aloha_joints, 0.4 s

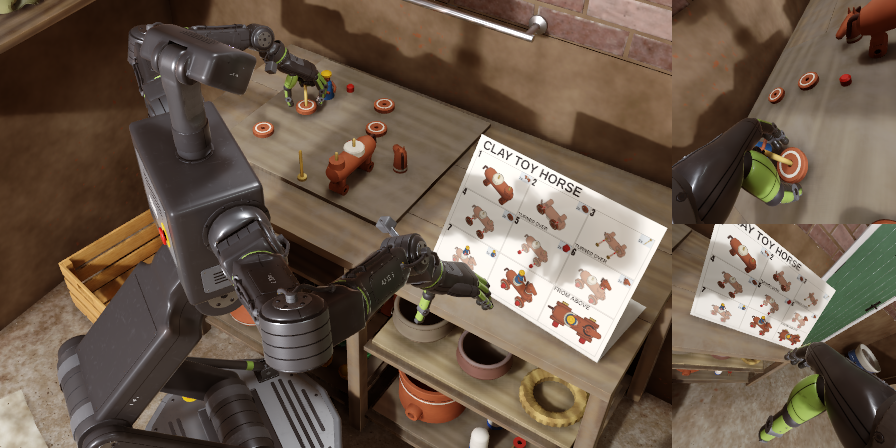R joints 19 118 -24 138 76 -42 53, 354 -347 197, 0 0 -100, 100 0 0, 96, tips 15 -12 123, 21 106 124, 4 106 125, -13 107 122, -28 104 102. L joints 9 86 -24 83 107 -41 -31, 439 538 52, 0 -1 -100, -97 26 0, 60, tips 15 -10 124, 24 -84 126, 6 -84 125, -10 -40 66, -22 -39 59. Torso joints 352. Base. Camera -204 -1163 1359, 28 66 -70, 91 -41 -3
[0.160, 1.507, -0.421, 1.455, 1.874, -0.720, -0.542, 0.62, 0.015, -0.010, 0.124, 0.024, -0.084, 0.126, 0.006, -0.084, 0.125, -0.010, -0.040, 0.066, -0.022, -0.039, 0.059, 0.338, 2.056, -0.416, 2.408, 1.329, -0.732, 0.918, 1.00, 0.015, -0.012, 0.123, 0.021, 0.106, 0.124, 0.004, 0.106, 0.125, -0.013, 0.107, 0.122, -0.028, 0.104, 0.102, 0.352, 0.000, 0.000, 0.000]

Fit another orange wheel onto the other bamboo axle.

[0.257, 1.821, -0.684, 1.685, 2.251, -0.585, -0.730, 0.67, 0.015, -0.008, 0.124, 0.024, -0.086, 0.126, 0.006, -0.086, 0.125, -0.010, -0.040, 0.066, -0.021, -0.039, 0.059, 0.339, 2.062, -0.412, 2.407, 1.339, -0.730, 0.913, 1.00, 0.015, -0.012, 0.123, 0.021, 0.106, 0.124, 0.004, 0.106, 0.125, -0.013, 0.107, 0.122, -0.028, 0.104, 0.102, 0.351, 0.000, 0.000, 0.000]
